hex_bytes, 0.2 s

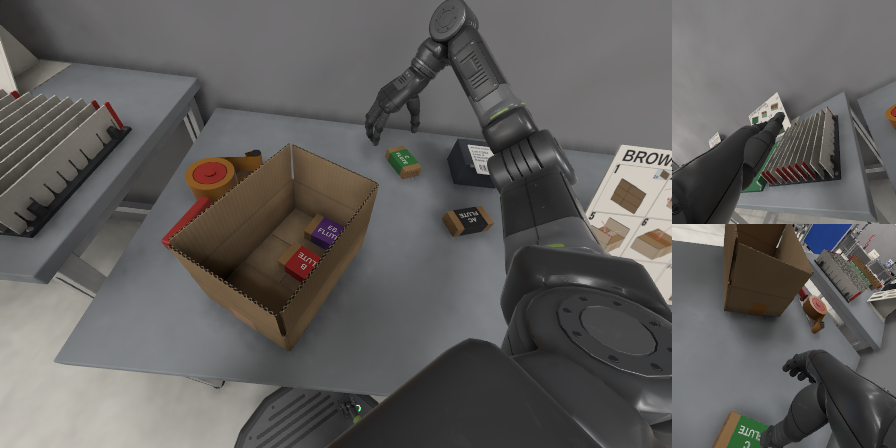R 173 372 553, 17 98 5, -94 18 -29, 87, tips 15 -4 125, 21 98 126, 4 98 125, -13 98 122, -27 96 106. L -483 250 147, -18 87 46, 33 49 -81, 24, tips 56 -104 74, 23 -137 104, 4 -148 107, -16 -136 106, -36 -113 96. Base. Head -32 46. Camera 501, 7 80 59, 100 -8 0

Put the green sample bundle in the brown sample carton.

76A67399C8017C56EC17D800800800800800800800800800800800800800800800800800800800800800C12800800800800800800800800800800800800800800800800800800800800
